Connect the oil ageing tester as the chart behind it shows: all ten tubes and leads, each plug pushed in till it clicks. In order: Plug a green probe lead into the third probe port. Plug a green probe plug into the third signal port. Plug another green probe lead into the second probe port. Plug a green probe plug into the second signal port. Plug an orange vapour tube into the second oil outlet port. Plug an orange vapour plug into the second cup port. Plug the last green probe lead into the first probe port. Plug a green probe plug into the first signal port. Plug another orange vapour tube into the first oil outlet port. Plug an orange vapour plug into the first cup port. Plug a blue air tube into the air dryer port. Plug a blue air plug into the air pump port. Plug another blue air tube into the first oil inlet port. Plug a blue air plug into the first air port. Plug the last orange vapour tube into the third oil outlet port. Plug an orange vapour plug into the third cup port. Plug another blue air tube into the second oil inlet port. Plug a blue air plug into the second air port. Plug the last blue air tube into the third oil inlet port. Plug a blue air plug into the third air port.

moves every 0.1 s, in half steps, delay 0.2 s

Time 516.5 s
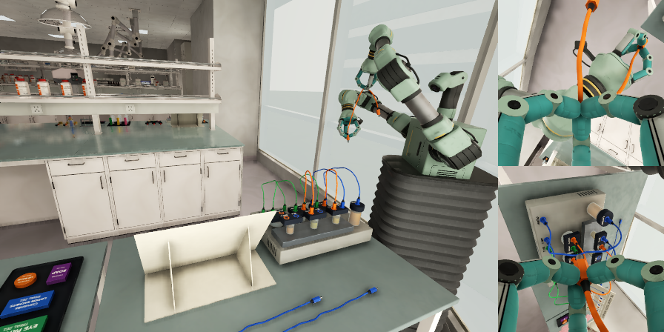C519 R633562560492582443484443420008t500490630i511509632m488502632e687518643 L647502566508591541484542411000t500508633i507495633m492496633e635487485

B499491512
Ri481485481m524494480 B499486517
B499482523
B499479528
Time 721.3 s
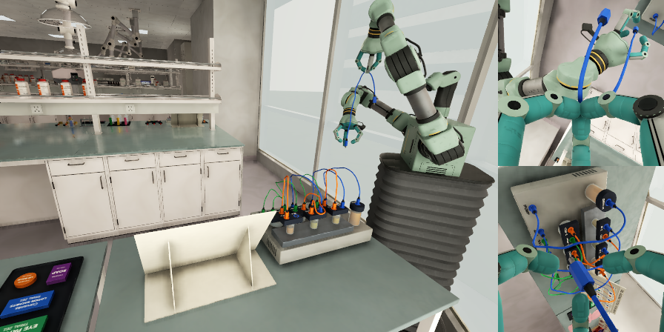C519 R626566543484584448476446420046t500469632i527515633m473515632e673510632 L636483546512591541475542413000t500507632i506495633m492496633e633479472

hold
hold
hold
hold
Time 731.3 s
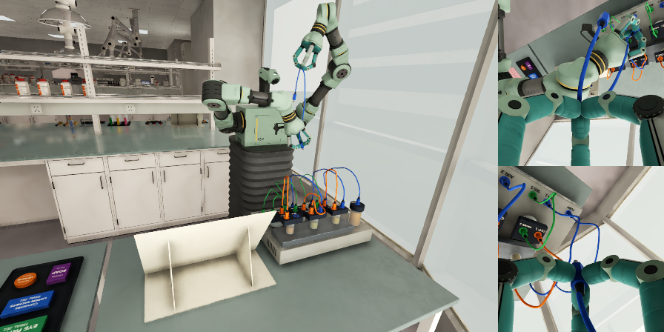C519 R564566523549584524576445536008t500485631i508505631m489506631e465510498 L554483528462591482582542540000t500507633i507496633m493496634e610479576

B501487500
hold
hold
hold
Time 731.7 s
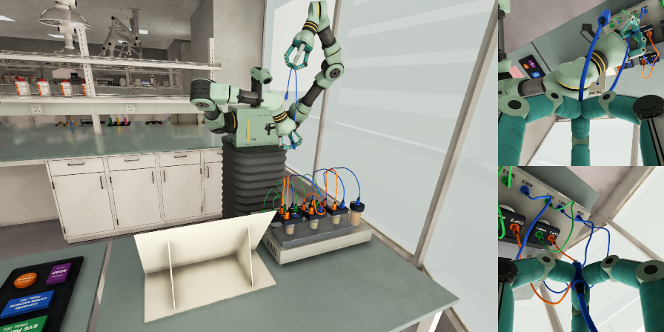C519 R557566520549584524576445536008t500485631i508505631m489506631e460510495 L547483525462591482581542540000t500507633i507496633m493496634e605479573

hold
hold
hold
hold
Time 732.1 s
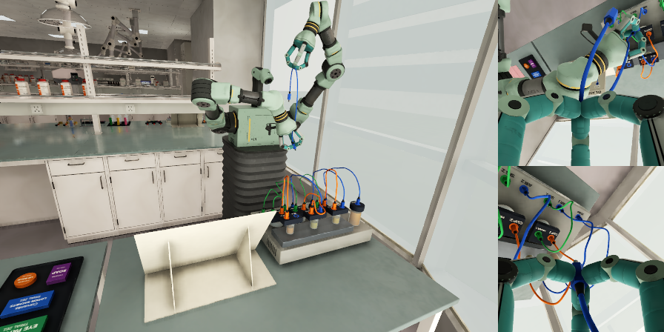C519 R558566520549584524576446536008t500485631i508505631m489506631e459510495 L549483526462590481581543540000t500507633i507496633m493496634e604479573

hold
hold
hold
hold
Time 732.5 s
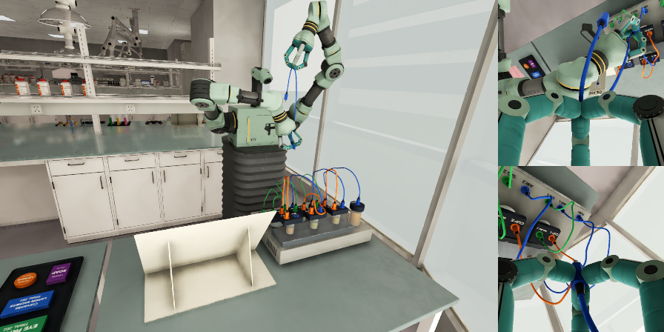C519 R557566520549584524576445536008t500485631i508505631m489506631e459510495 L548483525462591481581542540000t500507633i507496633m493496634e604479573

hold
hold
B501497500
B505488502
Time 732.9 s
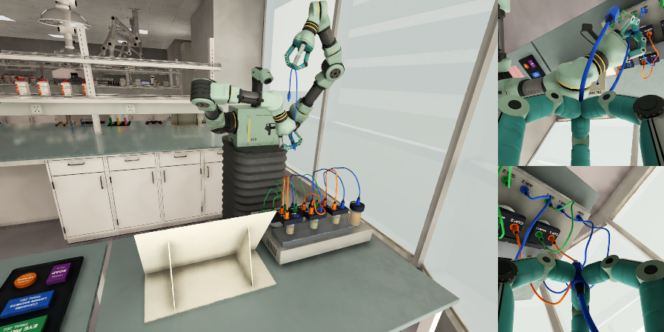C519 R557566520549584524576445536008t500485631i508505631m489506631e459510495 L548483525462591481581542540000t500507633i507496633m493496634e604479573

B510473504
B515459505
B518449506
B521445507
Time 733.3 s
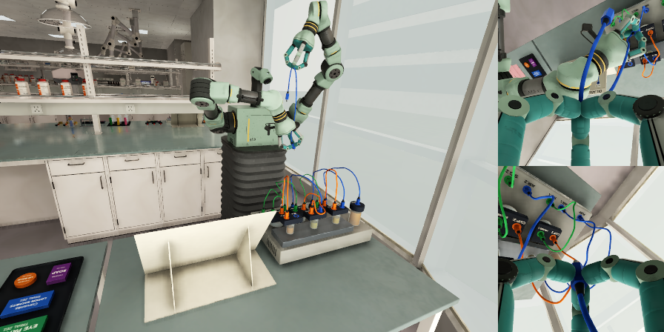C519 R555566517548584524576446537008t500485631i508505631m489506631e453510488 L546483523461590480581544540000t500507633i507496633m493496634e597479567

B520446507
B517454506
B512466504
B507481502
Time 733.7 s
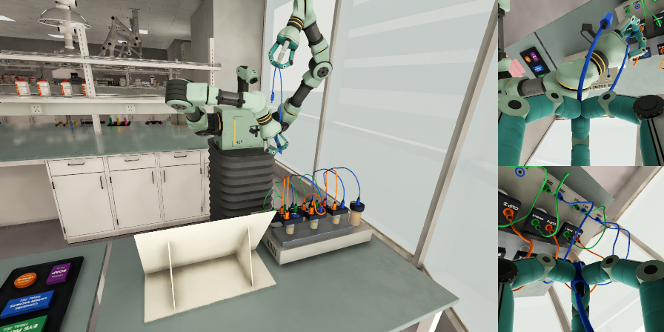C519 R535566500549583525575445537008t500485631i508505631m489506631e438510472 L525484504463591481581542542000t500507633i507496633m493496634e581479554

hold
hold
hold
hold
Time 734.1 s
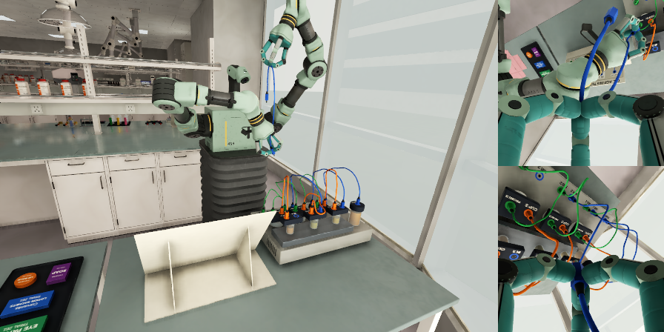C519 R532566497548584525574445539008t500485631i508505631m489506631e436510469 L523483502462591480580542542000t500507633i507496633m493496634e579479552

hold
hold
hold
hold
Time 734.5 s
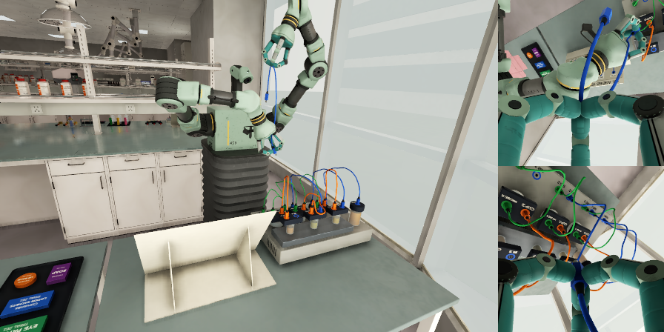C519 R532566497548584525575445538008t500485631i508505631m489506631e435510468 L523483502462591480580542542000t500507633i507496633m493496634e578479551

hold
L502498507
R500498503
hold
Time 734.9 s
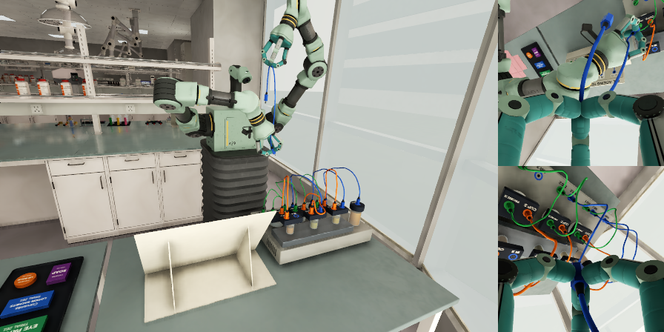C519 R532566497548584525575445538008t500485631i508505631m489506631e435510468 L523483502462591480580542542000t500507633i507496633m493496634e578479551

hold
hold
hold
hold
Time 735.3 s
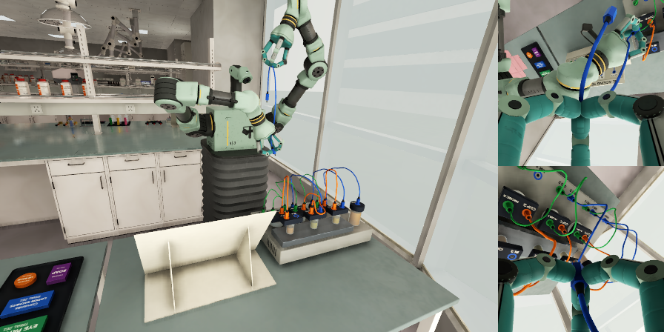C519 R532566496548584525575445538008t500485631i508505631m489506631e435510468 L523483502462591480580542542000t500507633i507496633m493496634e578479551

hold
hold
hold
hold
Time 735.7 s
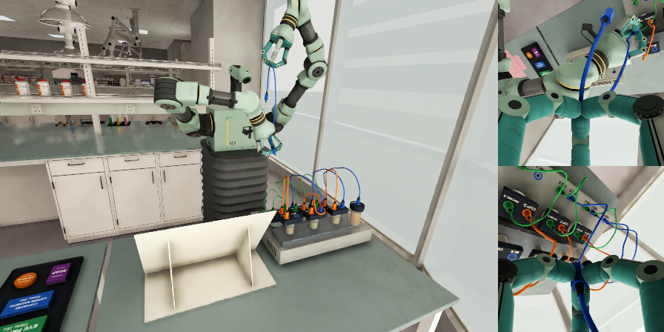C519 R532566497548584525575445538008t500485631i508505631m489506631e435510468 L523483502462591480580542542000t500507633i507496633m493496634e578479551

hold
hold
hold
hold
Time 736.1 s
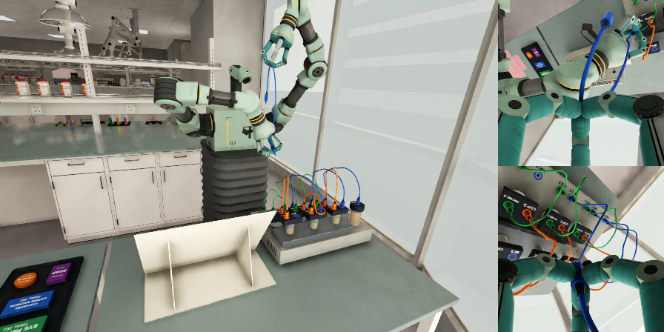C519 R532566497548584525575445538008t500485631i508505631m489506631e435510468 L523483502462591480580542542000t500507633i507496633m493496634e578479551

hold
hold
hold
hold
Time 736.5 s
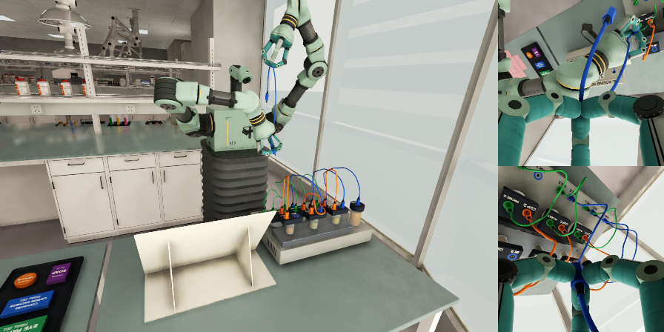C519 R532566497548584525575445538008t500485631i508505631m489506631e435510468 L523483502462591480580542542000t500507633i507496633m493496634e578479551

hold
hold
hold
hold
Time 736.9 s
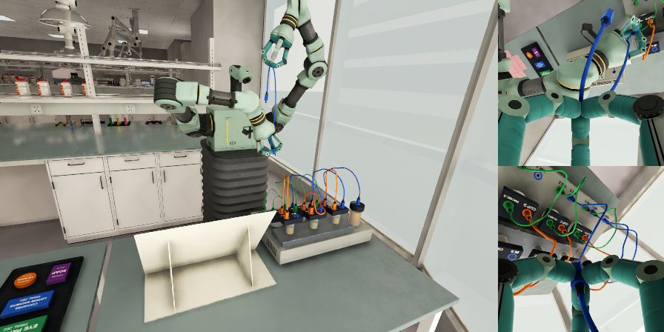C519 R532566497548584525575445538008t500485631i508505631m489506631e435510468 L523483502462591480580542542000t500507633i507496633m493496634e578479551

hold
Lm522513476
hold
hold
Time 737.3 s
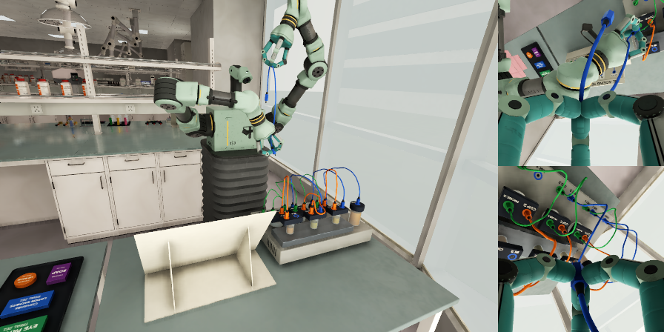C519 R532566497548584525575445538008t500485631i508505631m489506631e435510468 L523483502462591480580542542000t500507633i507496633m493496634e578479551

hold
hold
Rt500511490i490491492
hold
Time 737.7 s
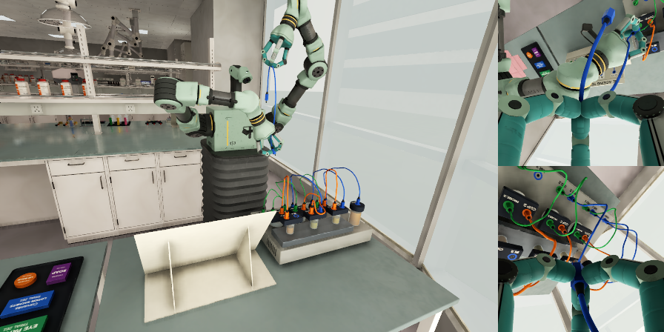C519 R532566497548584525575445538008t500485631i508505631m489506631e435510468 L523483502462591480580542542000t500507633i507496633m493496634e578479551

hold
R502502497499498502500 L505506504
R506508489496494505500 L512518501
R515522471491486511500 L528542499500498500500
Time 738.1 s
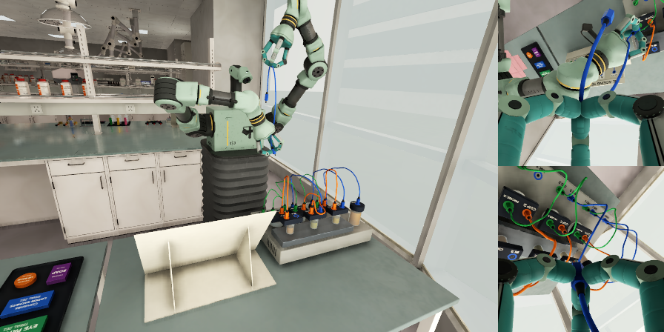C519 R532566497548584525575445538008t500486630i509505632m490506631e435510468 L523483502462591480580542542000t500507633i507496633m493496634e578479551

R525536454487478517500 L545568494
R533548437481472521500 L562590492500496500500
R539554429479468524500t500512491i488489490m515494490 L570602491
R539556426478466526500t500513490i486488488m517493488 L573608490500496500500
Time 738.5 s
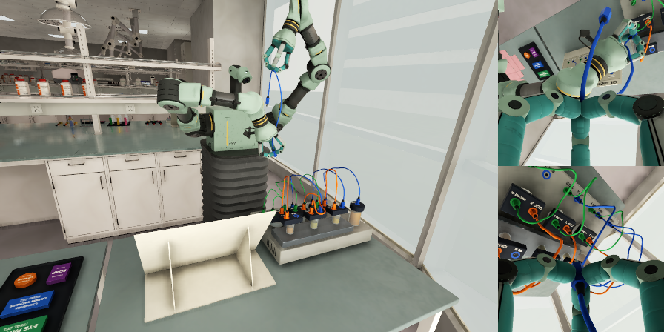C519 R534570491541588525574452547008t500486630i509505632m490506631e443512468 L527490501463591480580542543000t500507633i507496633m493496634e587486550

R539556426478466526500t500515488i484487485m519492485 L570608494
R536556427478466526500 L569608492500496500500
R536556427477468523500 L568608494
R534566430480472520500 L567608491500496500500
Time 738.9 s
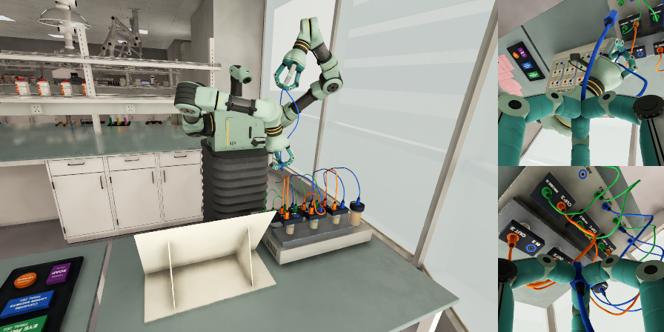C519 R541580479524595521569468565008t500486631i509505632m490506631e458514469 L539508499463590479579543544000t500507633i507496633m493496634e602499551

R532578432483478515500 L569610490501496498500
R529592439489486511500t500515490i479488480m521488481 L569608490501496498500
R527602448t500513492i481489484m518490485 L567608488501496498500
R528598466t500511494i484491487m516491488 L567608488500496500500
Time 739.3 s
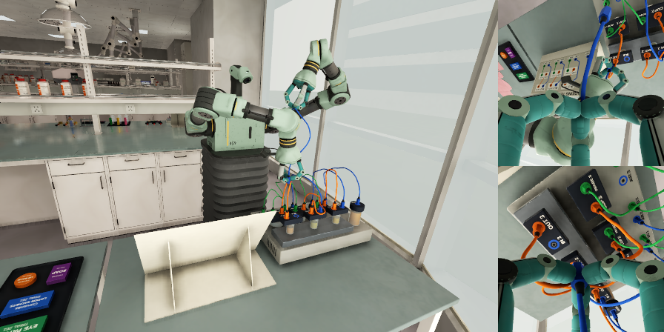C519 R547593466510599513560484578008t500486631i509505632m490506631e472520471 L552528497463590478578543546000t500507633i507496633m494496634e612512554

R532586484 L567608488500496500500
R533564500t500512492i483490486m517491487 L567606491500496500500
R527542508t500512493i484490487m516492488 L565602492
R518522509t500513492i482490485m518491486 L555586494500496497500
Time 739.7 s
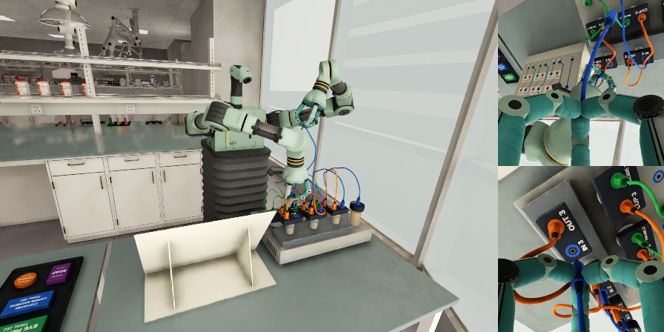C519 R552606461508599512560485579008t500486632i508505632m489505632e481531471 L562544495464590478577543548000t500507633i507496633m494496634e620524560

Rt500514491i481489484m519490485 L539566495
Rt500513491i482489484m518490485 L522538497
Rt500515490i480488482m520489483 L508518499
Rt500516488i479488480m521489481 L500504500500500500500
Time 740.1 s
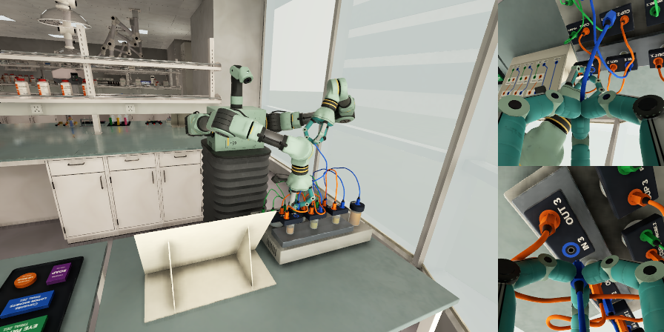C519 R555611462508599512560486579008t500486632i508505633m489505632e483534472 L572558494465591477576542549000t500508633i507496633m494496634e624532564

Rt500512492i483490486m517491487
hold
hold
hold
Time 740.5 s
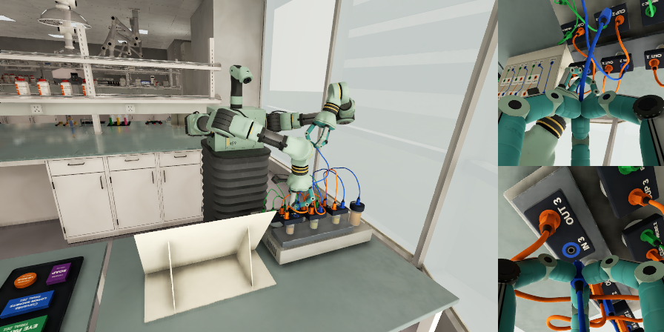C519 R555611462508599512560486579008t500486632i508505633m489505632e483534472 L572559493465591477576542549000t500508633i507496633m494496634e624532564

hold
R493498502 L493496500
R492498501 L491496498
hold
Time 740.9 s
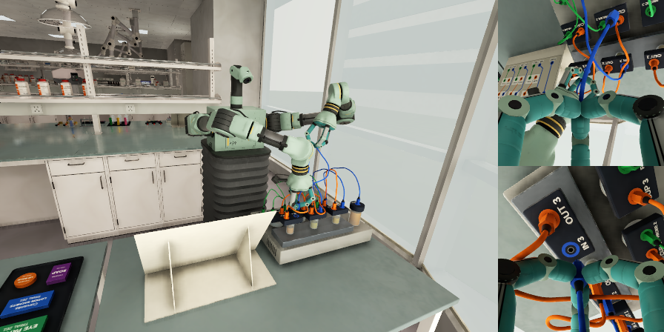C519 R555611462508599512560486579008t500486633i508505633m489505633e483534472 L572559493465591477576542549000t500508633i507496633m494496634e624532564

hold
hold
hold
hold
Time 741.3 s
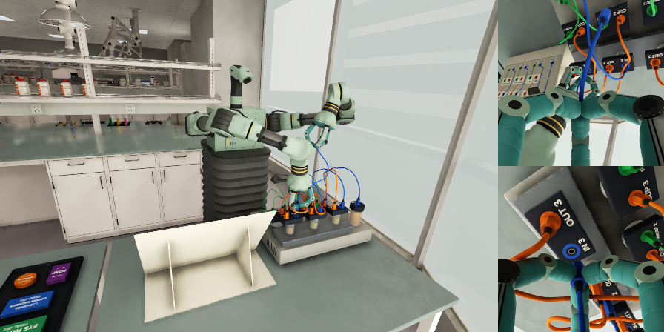C519 R554611462508599512560486579008t500486633i508505633m489505633e483534472 L572559493465591477576542549000t500508633i507496633m494496634e624532563

hold
hold
hold
hold
